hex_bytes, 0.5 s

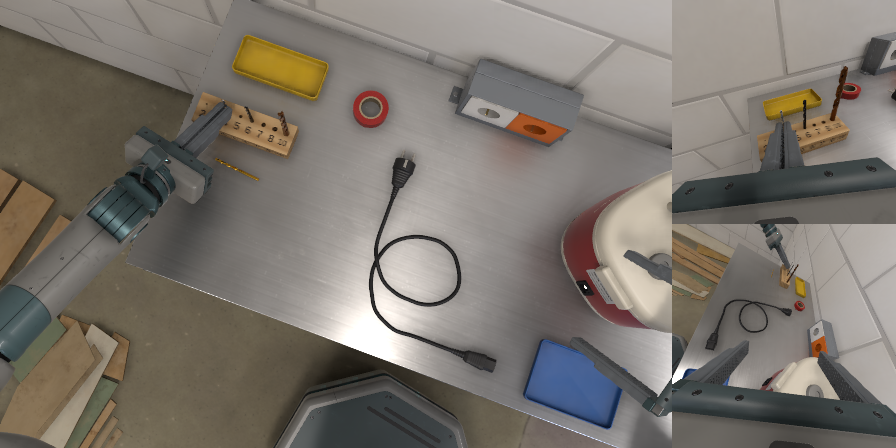R 367 813 -7, -52 65 55, 40 -39 83, 128. L -189 974 305, 46 50 73, 85 0 -53, 3. Camera 1036, 0 99 12, 100 0 0

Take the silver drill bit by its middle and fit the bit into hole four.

80080080080080080000078C7F9839800800800FFF
